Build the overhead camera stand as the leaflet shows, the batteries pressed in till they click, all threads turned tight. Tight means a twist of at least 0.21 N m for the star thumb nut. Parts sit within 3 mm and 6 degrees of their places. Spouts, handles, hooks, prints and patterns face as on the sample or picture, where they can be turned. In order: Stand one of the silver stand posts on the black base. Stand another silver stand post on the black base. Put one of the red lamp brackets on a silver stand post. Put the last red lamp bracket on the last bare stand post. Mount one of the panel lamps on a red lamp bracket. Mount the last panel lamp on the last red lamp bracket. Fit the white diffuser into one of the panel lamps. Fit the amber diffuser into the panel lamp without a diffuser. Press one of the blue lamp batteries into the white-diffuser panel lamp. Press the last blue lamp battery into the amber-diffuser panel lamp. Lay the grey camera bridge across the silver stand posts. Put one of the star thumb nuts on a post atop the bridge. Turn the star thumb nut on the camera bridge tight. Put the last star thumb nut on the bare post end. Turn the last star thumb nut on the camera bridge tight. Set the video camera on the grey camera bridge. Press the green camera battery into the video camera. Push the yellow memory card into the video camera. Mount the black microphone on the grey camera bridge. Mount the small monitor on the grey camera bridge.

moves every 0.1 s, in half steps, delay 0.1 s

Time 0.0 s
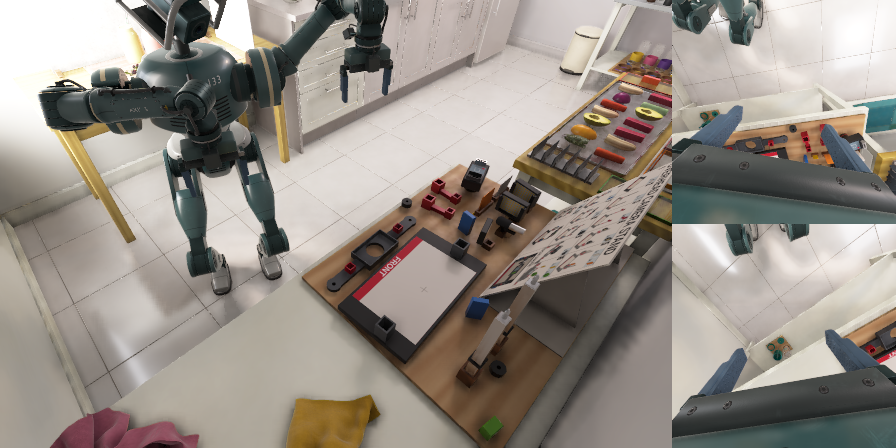C545 R437641417500600501594500534110e364596430 L525621493501600499594500534110e508580565

hold
R500496500 L500496500
R500484500e500484500 L500484500e500484500
R500468500e500466500 L500468500e500466500
R500454500e500456500 L500454500e500456500
R500446500e502454502 L500448500e498454498
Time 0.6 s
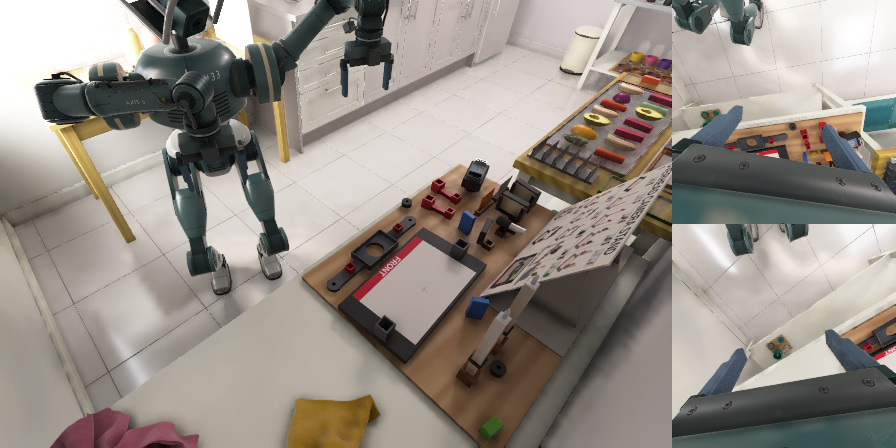C545 R437636417500600501594500534110e364592430 L525616493501600499594500534110e507577564

R500452500e502456502 L500452500e498456500
R500460500e500460500 L500458500e500460500
R500462500e500460500 L500462500e500460500
R500462500e500460500 L500462500e500460500
R500462500e500462500 L500460500e500460500
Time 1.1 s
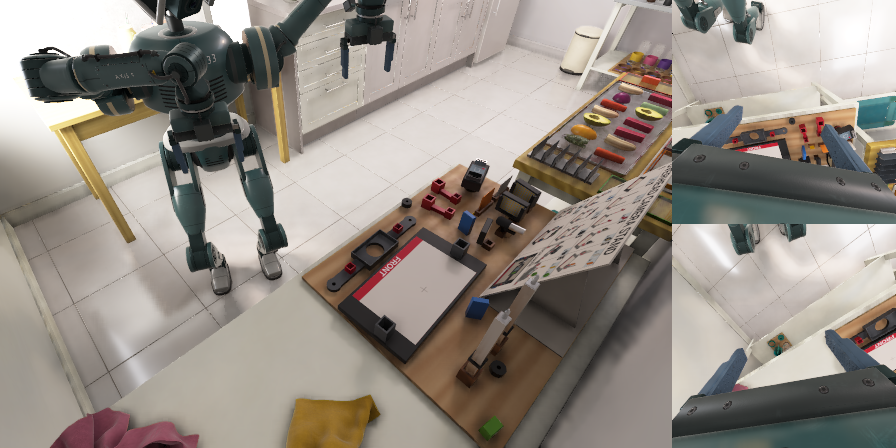C545 R437622417500600501594500534110e364578431 L525602493500600499594500533110e507563564

R500462500e500462500 L500460500e500460500
R500468500e498464498 L500468500e502464502
R500480500e498472498 L500480500e504472502
hold
hold
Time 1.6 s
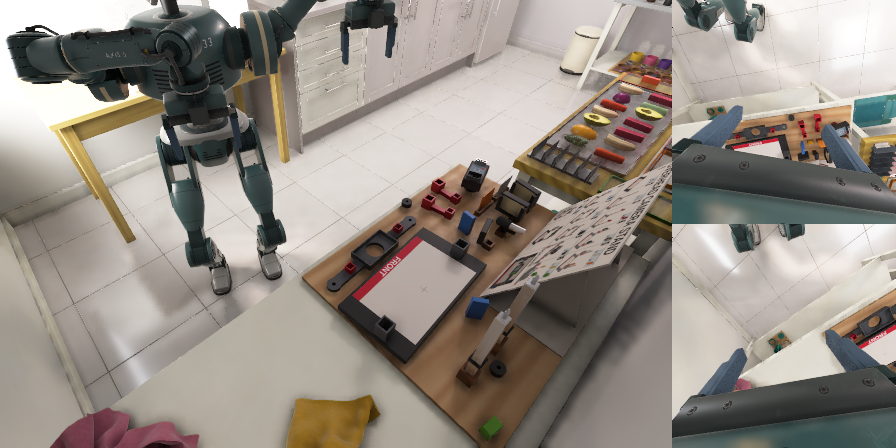C545 R437616417500600501594500534110e364570430 L525595493501600499594500534110e508555564

hold
hold
hold
L500500500
L502502502
L503502506500498502500
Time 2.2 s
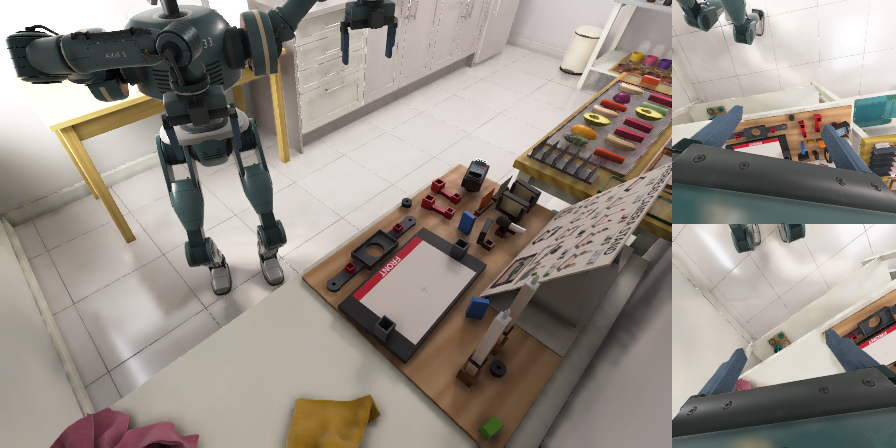C545 R437616417500600501594500534110e364570430 L525595493501600499594500534110e508555565

L507504511498496502500
L508508513496494501500
L510512517496494503500
L512514520497492506500
L513518522497490506500
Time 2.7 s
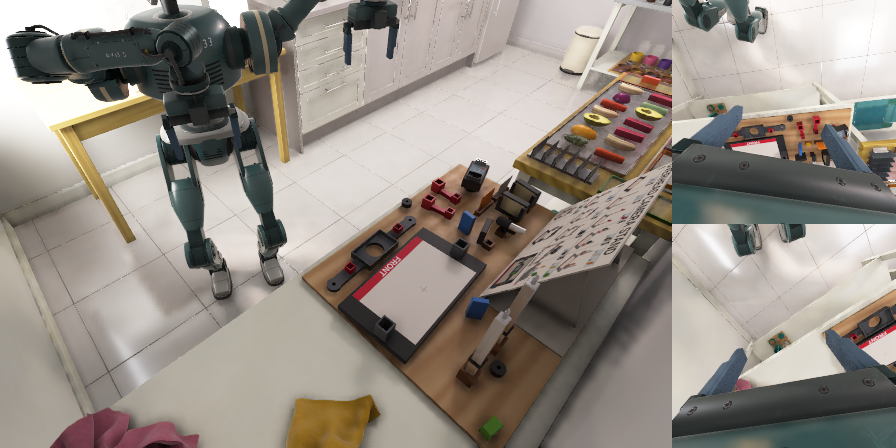C545 R437616417500600501594500534110e364570430 L527598496498600496593503538110e509560569

L513520522495490507500
L511526524493492507500
L509530523493492509500
L506534519494492511500e509540525
L504538515494492511500e513548522
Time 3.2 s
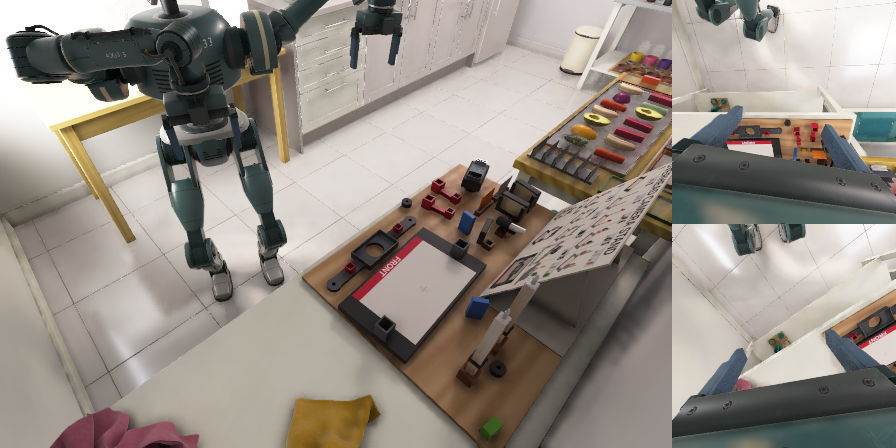C545 R437616417500600501594500534110e364570430 L530605503490599490588513545110e510569577

L503542510494494511500e514552520
L498544504494496511500e514552514
L492546497494498511500e515554510
L487546492494500513500e518556502
L484544486494502513500e518556498
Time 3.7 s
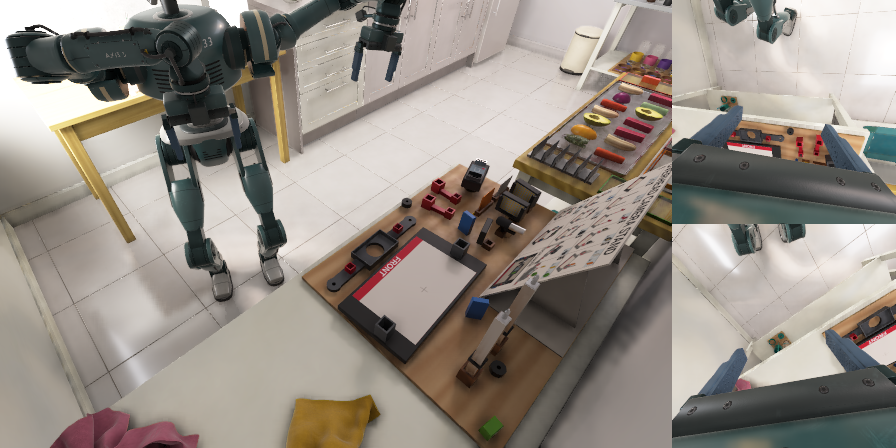C545 R437616417500600501594500534110e364570430 L530617504480597484584526548110e514584580

L479542479494504511500e519554490
R500500500 L475540473497506510500e520548482
L472538468497510508500e521544477
L470532466497512506500e522542473
L470528464500512502500e522536469
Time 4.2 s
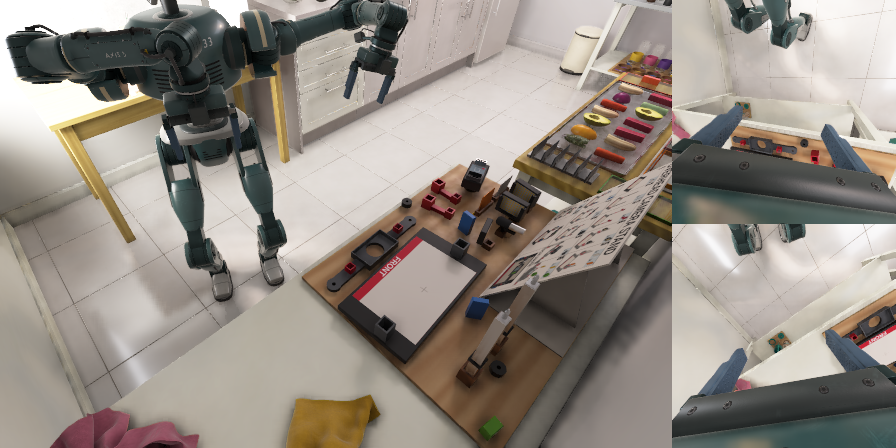C545 R437616417500600501594500534110e364570430 L523628497469593481584536541110e520597575

L470524464502514500500e523526465
Re502500500 L470522466502516498500e519522462
L472518468501516494500e519514464
L474516470501516492500e517508464
L477514473503516490500
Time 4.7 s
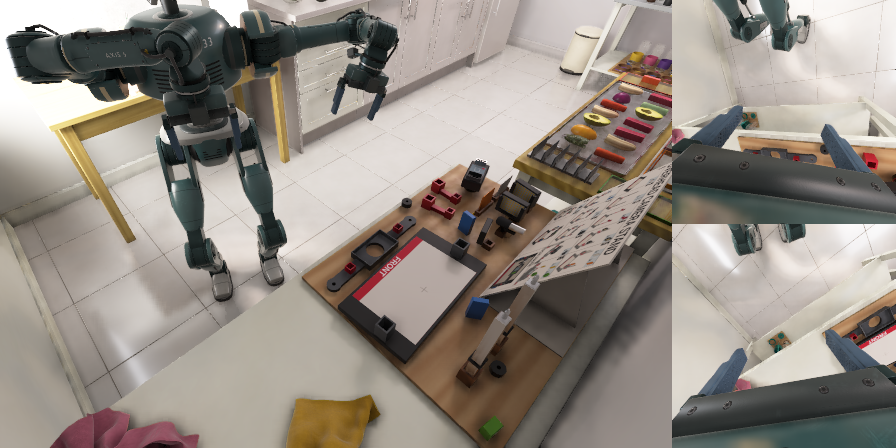C545 R437616417500600501594500534110e364570430 L516634488468594486589535531110e524601567

L483508476504514488500
L485506478504514486500
L488504482504514484500e508488469
L492502487504512484500e506488472
Re498498500 L493500489504510484500e505478478
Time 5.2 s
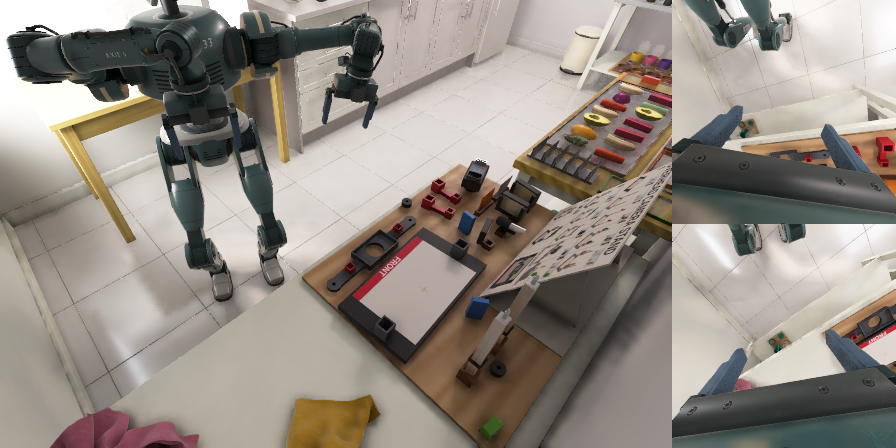C545 R437615417500600501594500534110e364569430 L511636481480598494596521518110e528600556

L497498490504508484500e502478482
L501494490502508482500e500472482
L503494492504508482500e502474484
L504494497504506486500e500476488
L504496499503504490500
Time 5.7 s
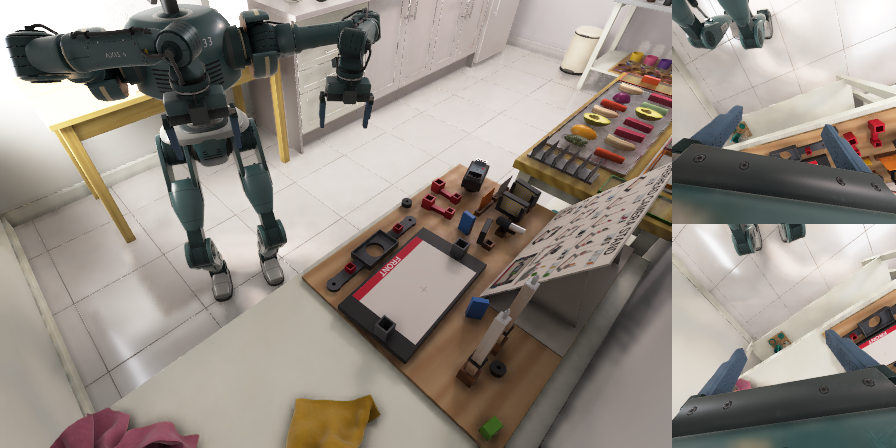C545 R437616417500600501594500534110e364570430 L510636479491600498599509512110e528596552

L504496499501504490500
L504498501501502492500
L502498498501502494500
L502498498e498486498
L500498500e498490500
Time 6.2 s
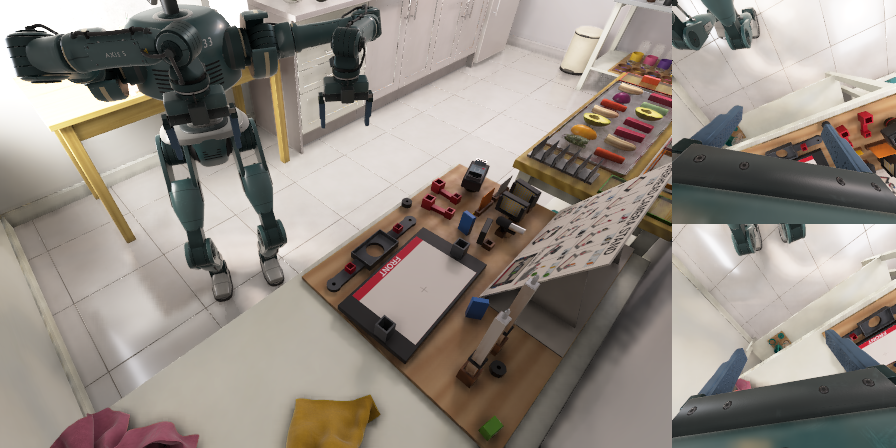C545 R437615417500600501594500534110e364570430 L511635479499600500600501509110e528593550

hold
hold
hold
B502501500
B509505501
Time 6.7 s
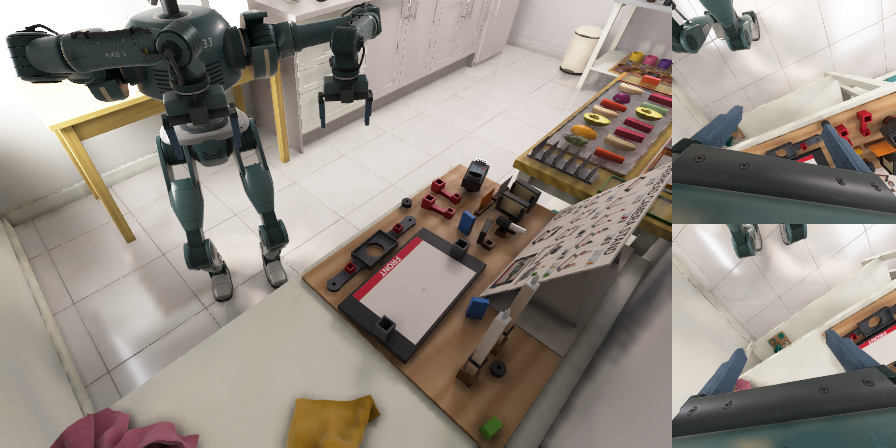C545 R437615417500600501594500534110e364570430 L511635479500600500600500508110e528591550

B518511502
B528517503
B537522503
B543526504
B549529504
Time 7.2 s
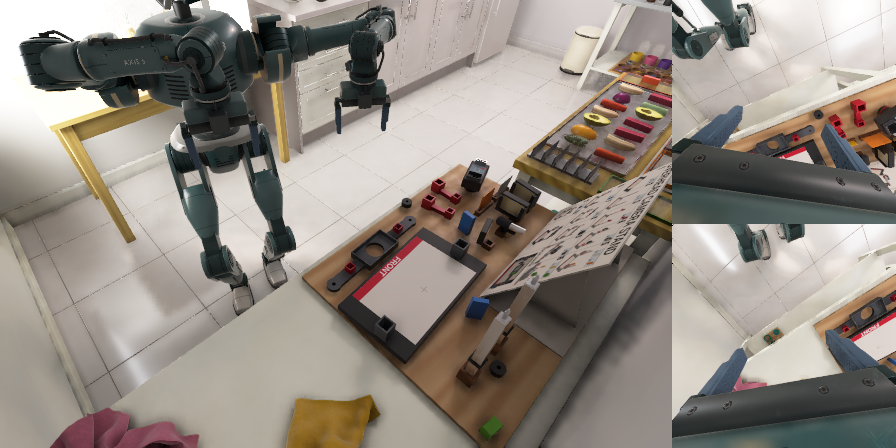C545 R450615408500600501594500535110e375570422 L524635470500600500600500509110e538592543

B553532505
L502502498 B556534505
B556534505
B554533505
B552531505
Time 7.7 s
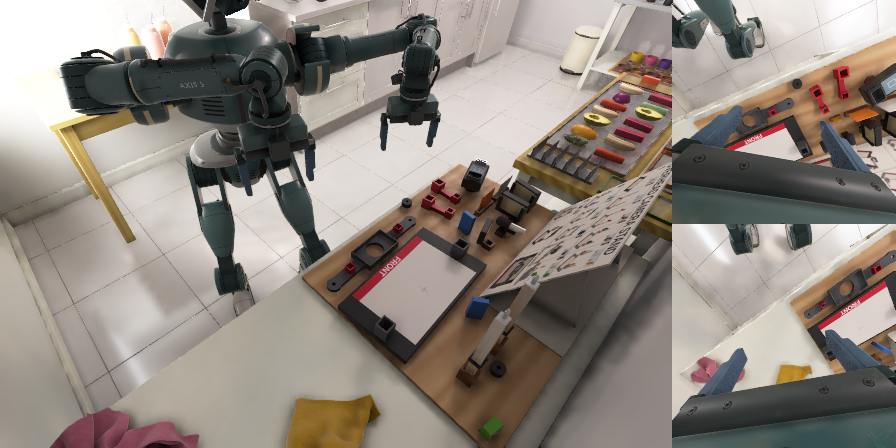C545 R480616387500600501593500537110e403570400 L552635450500600500599500511110e565592524

B548529505
B542525504
B535521503
B527516503
B518511502
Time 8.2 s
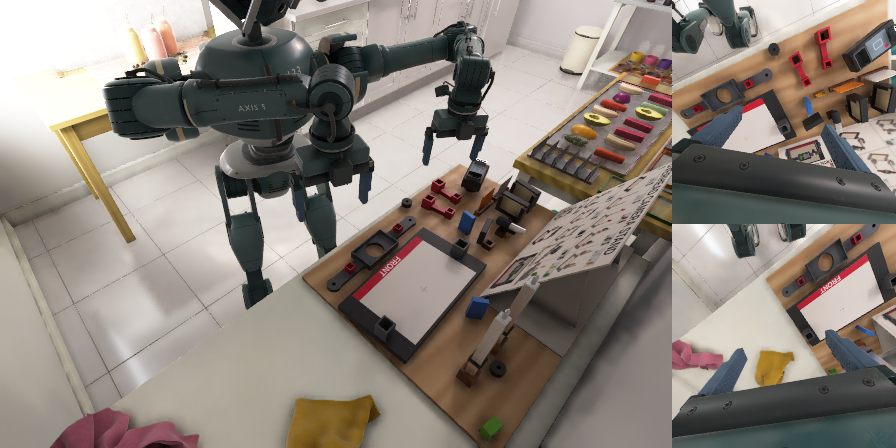C545 R504616371500600501592500538110e428570382 L575635435500600500599500513110e588592509

B508505501
hold
hold
hold
hold
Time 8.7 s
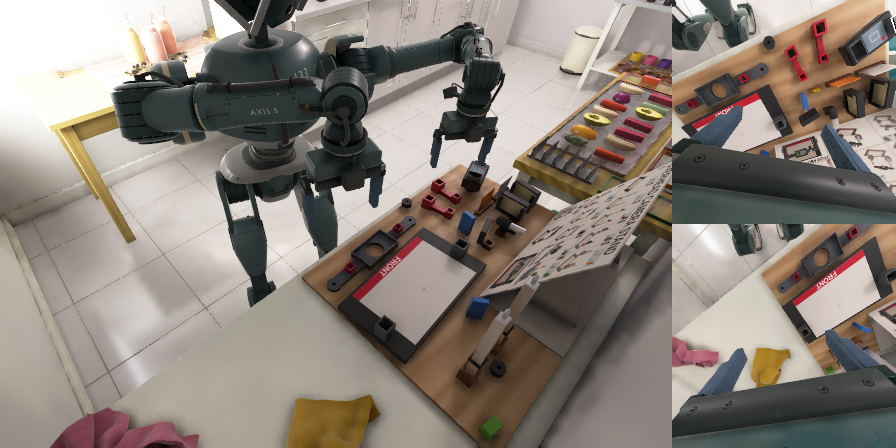C545 R507615369500600501592500538110e433570378 L578635434500600500599500513110e592592506

hold
hold
L501500490498510500460
L503500476498522498460
L504498452497540496460
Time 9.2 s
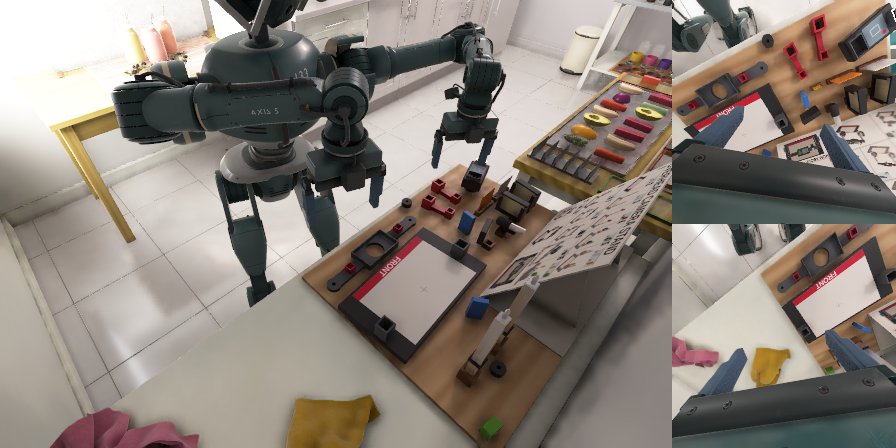C545 R507615369500600501592500538110e433570378 L578635432500600499600500508102e592591506

L505494432493558493460
L507494418493570489461
L508496408494578487500e495458431
L508496404494582485500e491462430
L508496406494582483500e487468430
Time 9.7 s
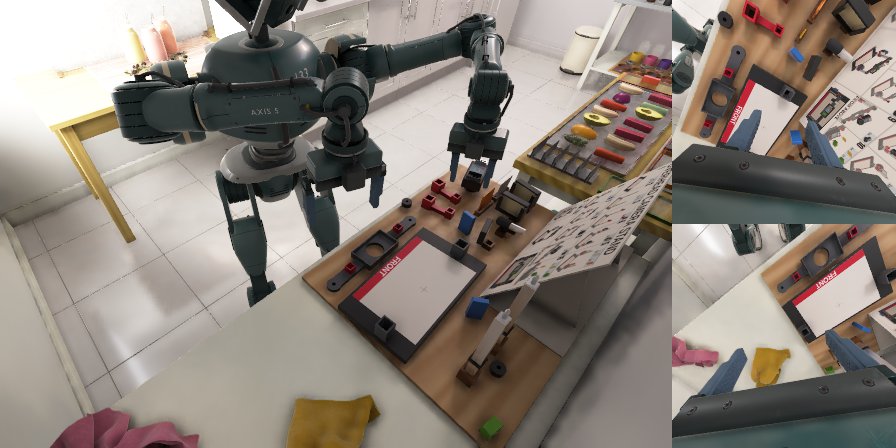C545 R507615369500600501592500538110e433570378 L581634409508599491582488443053e591580487

L508494404496582481500e485476427
L508494406499580480500
L508494406499580478500
L508494406501580476500
L508494406501578474500e475494430
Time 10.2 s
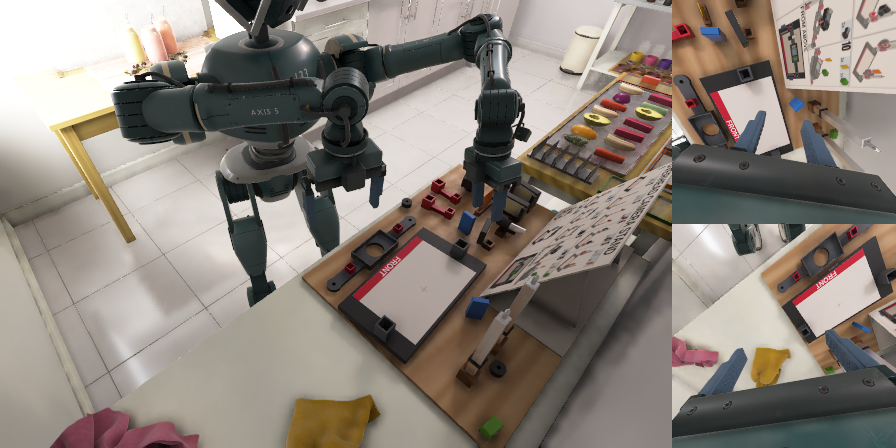C545 R507615369500600501592500538110e433570378 L583632383516597480516478404050e587576467

L508494404504580472500e471494432
L508492408506578472500e470500434
L508492406506576471500e467506431
L509494412506570471500e466510439
L508498424506560472500e468512448
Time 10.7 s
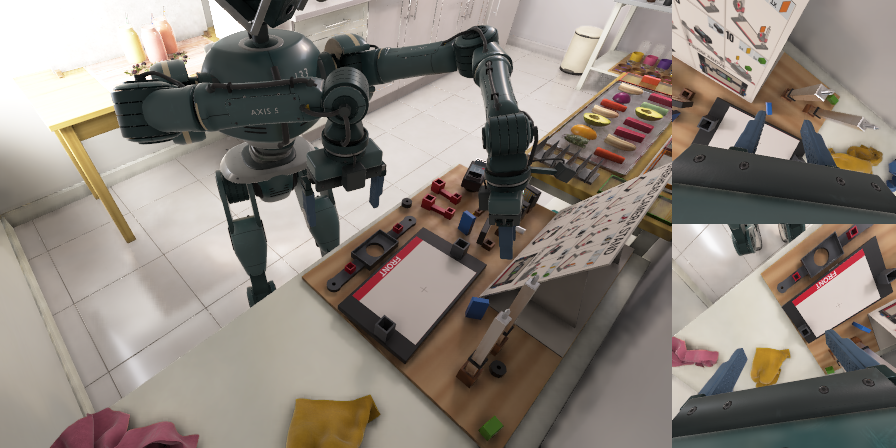C545 R507616369500600501592500538110e433570378 L585630360523593472450487415050e579576452

L510508439505548478500e474516454
L512520453504532484500
L512524469501518492500
L508520485
L505510495
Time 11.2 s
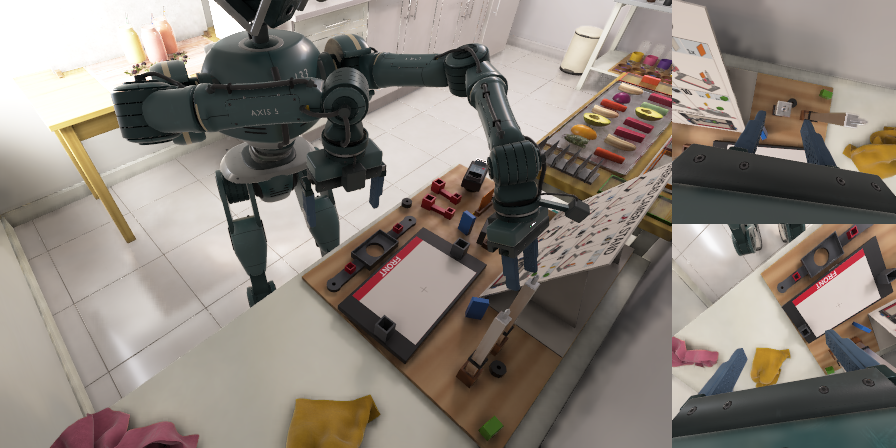C545 R507616369500600501592500538110e433570378 L587634347527590467424499436050e573581440

hold
L500500500
L500502502500500498500
hold
hold
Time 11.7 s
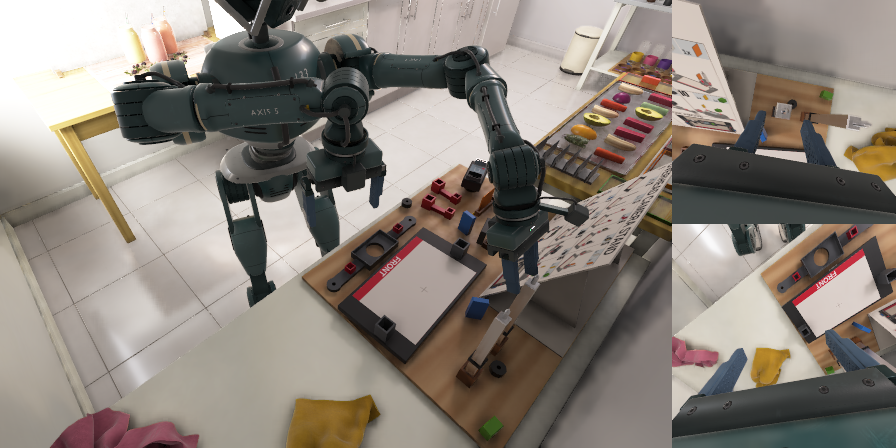C545 R507615369500600501592500538110e433570378 L588635346527590466423499436050e573582439

hold
L506508497500496500500
L511518495500494500500
L511526493502494500500
L511528491
L511528491500498500500
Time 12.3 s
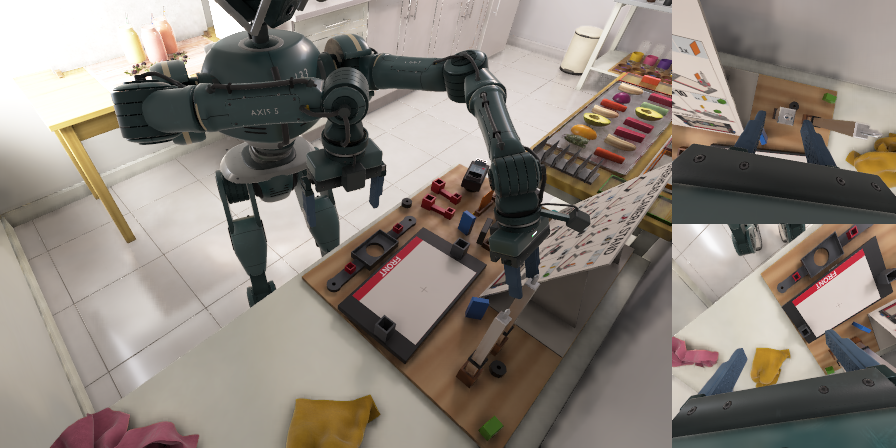C545 R507616369500600501592500538110e433570378 L590639346528590468426500433050e572584438

L509528491
L507522493
L505518495
L502508496
hold
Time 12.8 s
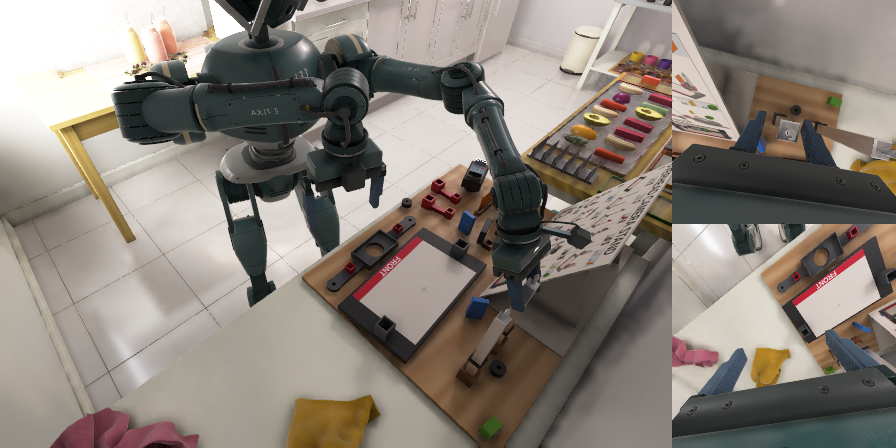C545 R507615369500600501592500538110e433570378 L592646343529590468426500432050e570589435

hold
L500500500
hold
hold
L500500500500500500466
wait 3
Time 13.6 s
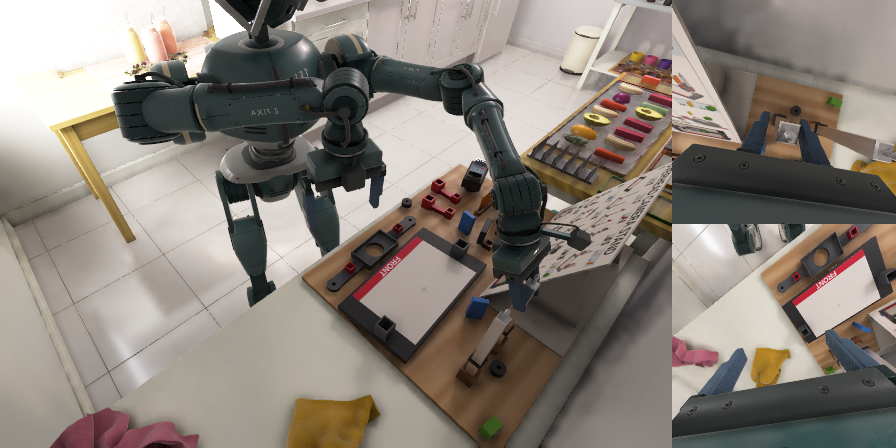C545 R507615369500600501592500538110e433570378 L592646343529590468426500432035e570589435

hold
hold
hold
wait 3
L500486500
L500470500
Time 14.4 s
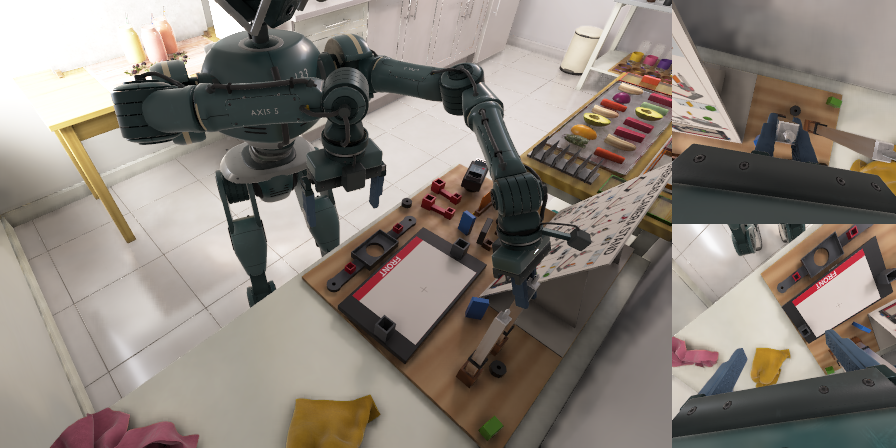C545 R507616369500600501592500538110e433570378 L592645343529590468426499432020e571589435

L500454500
L500444502e494472503
L499436504e493466505
L498432514e500464514
L495442542500498500500e523460541
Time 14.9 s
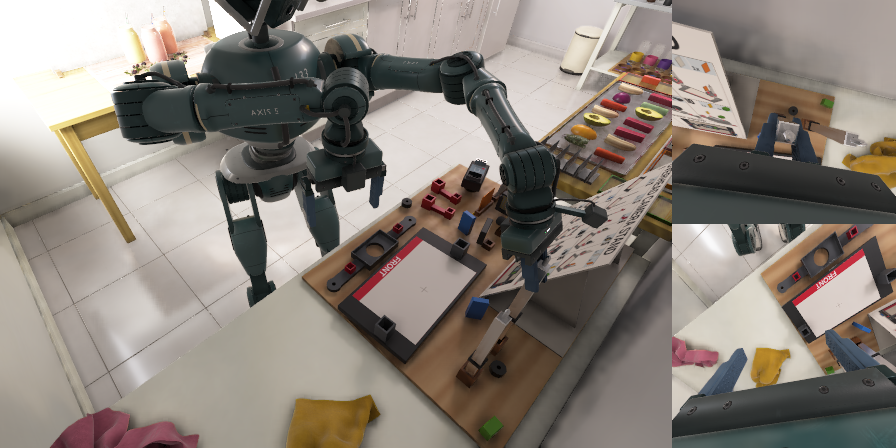C545 R507616369500600501592500538110e433570378 L592629345529590468426500432020e570581437

L490460573e545460572
L487470599500498502500e556464596
L485474617500496502500e557472608
L482484623e550486611
L482496625502496500500e542500610
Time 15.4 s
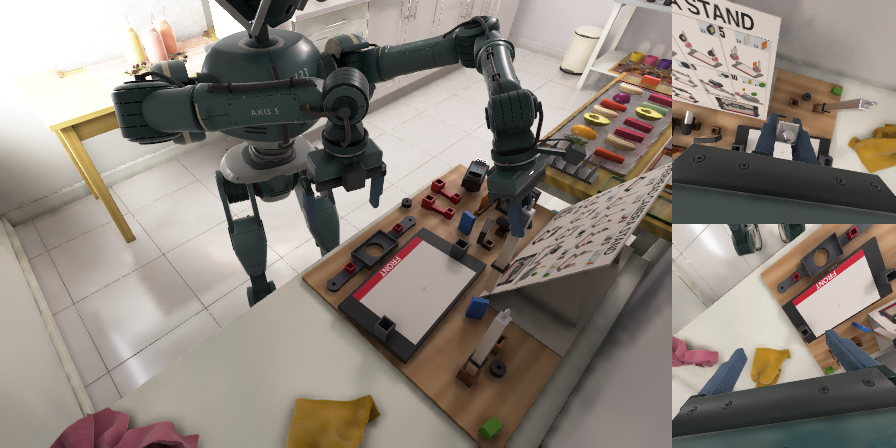C545 R507615369500600501592500538110e433570378 L588621368529590468428499431020e581573456

L482510623502496500500e535512603
L483520615502496502500e530524599
L487524597502496502500e522528581
L490522575
L492522547500498500500
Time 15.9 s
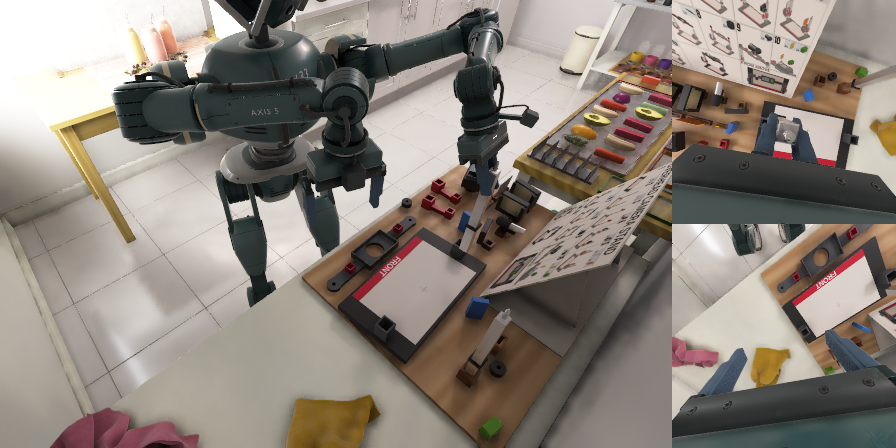C545 R507615369500600501592500538110e433570378 L584625398530591469430499428020e590577484

L495522522
L499514506
hold
hold
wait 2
L505502505
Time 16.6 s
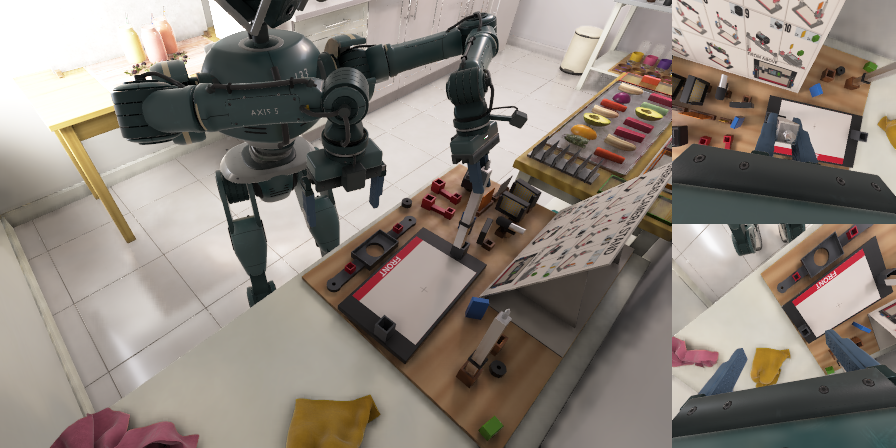C545 R507616369500600501592500538110e433570378 L583629403530591470431499428020e591581490

L511504511
L514506516
L514506516500502500500
L511506511
L505506507
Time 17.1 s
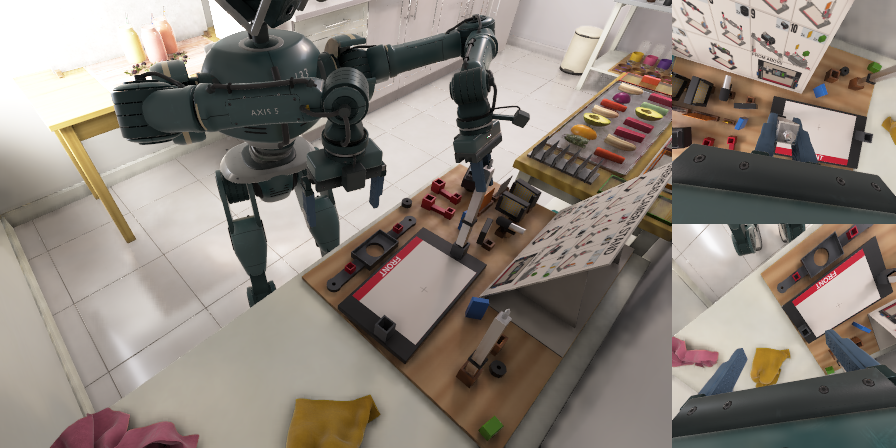C545 R507616369500600501592500538110e433570378 L586630405530591469430499428020e592583493

L502508502
L500512500
L500516500
L500520500
L500524500
